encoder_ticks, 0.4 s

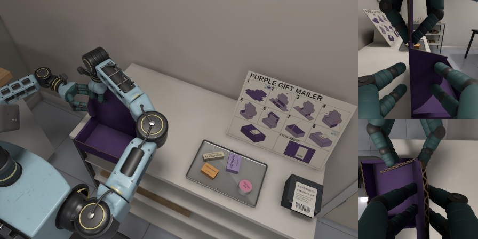R joints 99 7 -82 76 95 -89 70, 489 73 211, 9 17 -98, 100 1 9, 0, tips 18 -6 130, 19 6 130, -19 7 130, -19 -6 130. L joints 36 57 -40 94 142 -66 7, 475 138 160, 0 -99 -17, -100 0 1, 40, tips 19 30 132, 19 -25 131, -19 -25 131, -19 27 131. Torso joints 636. Base. Camera -44 -490 1029, 56 24 -80, 44 -90 3
3170,2123,1115,2915,3124,1031,2840,0,18,-6,130,19,6,130,-19,7,130,-19,-6,130,2453,2694,1591,3116,3661,1292,2130,40,19,30,132,19,-25,131,-19,-25,131,-19,27,131,636,0,0,2048

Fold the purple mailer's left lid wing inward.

3161,2157,1121,2856,3120,1021,2746,0,18,17,115,19,-29,103,-19,-30,100,-19,29,103,2549,2757,1614,3064,3619,1170,2209,30,19,23,130,19,-20,130,-19,-20,130,-19,21,130,636,0,0,2048
